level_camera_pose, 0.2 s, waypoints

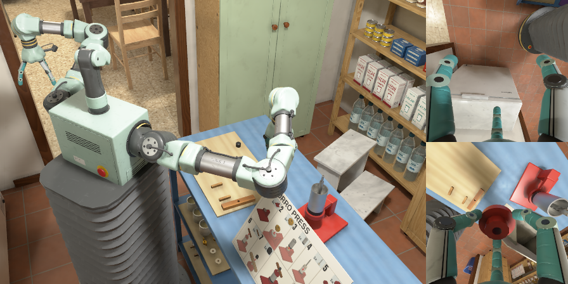R 217 952 1075, 0 100 1, 53 1 -85, 60, tips 0 -38 146, 33 19 146, -33 19 146. L -750 898 1528, 0 100 0, 86 0 -51, 142, tips 0 82 147, 71 -41 147, -71 -41 147. Base. Camera 1246, 0 64 77, 100 1 0
R554738519500600501553501415060t500500500i500500500m500500500 L312724632500600500586500449142t500500500i500500500m500500500 B500500500

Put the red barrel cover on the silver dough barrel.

R578731503500600500572500430044t500512497i483491495m516492495
